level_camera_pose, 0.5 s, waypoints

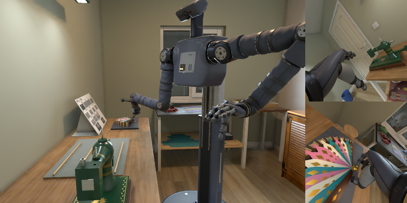R -165 406 1666, -1 100 -1, 2 1 100, 8, tips 18 31 106, 18 62 108, 7 45 63, -10 43 56, -22 42 51. L 222 207 685, -60 70 -39, 58 72 39, 96, tips 15 12 123, 21 -106 124, 4 -106 125, -13 -107 122, -28 -104 102. Base. Camera 459, 0 16 99, 100 1 0
R459601667499600499502501600008t500500500i500500500m500500500r500500500l500500500 L556552421440570461558572539096t500500500i500500500m500500500r500500500l500500500 B500500500

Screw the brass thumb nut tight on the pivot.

R458601666500600500587500549000t500506497i501493496m500499501
